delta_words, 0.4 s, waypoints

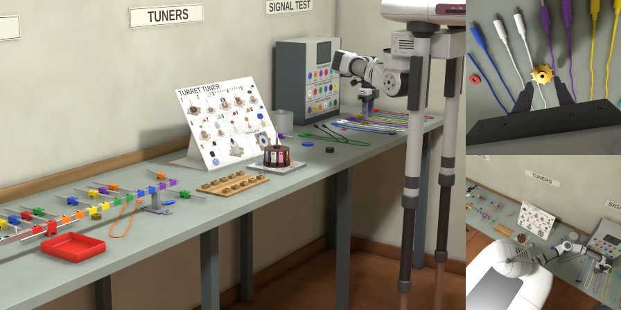R 583 616 3143, 0 100 0, 60 0 80, 41. Base. Camera 659, 0 24 97, 100 1 0

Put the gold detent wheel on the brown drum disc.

R left 7 down 20 away 3 tipaway 0 close 11 B500500500
